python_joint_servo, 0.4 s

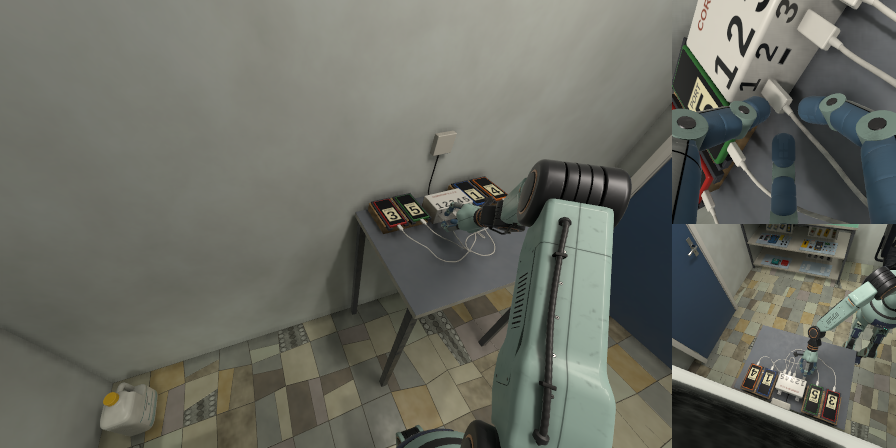R joints 45 52 82 86 35 64, 569 -421 63, 72 0 -69, -69 1 -72, 24, tips 0 -20 147, 17 10 147, -17 10 147. Torso joints 279. Base. Camera 50 184 713, 68 -23 -70, -32 -95 0
arm.servo_j([0.790, 0.909, 1.426, 1.505, 0.614, 1.116])
arm.gripper.move(0.024)
arm.move_thumb(0.000, -0.020, 0.147)
arm.move_index(0.017, 0.010, 0.147)
arm.move_middle(-0.017, 0.010, 0.147)
torso.move(0.279)
base.move(0.000, 0.000, 0.000)

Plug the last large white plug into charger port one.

arm.servo_j([0.818, 0.881, 1.436, 1.464, 0.636, 1.144])
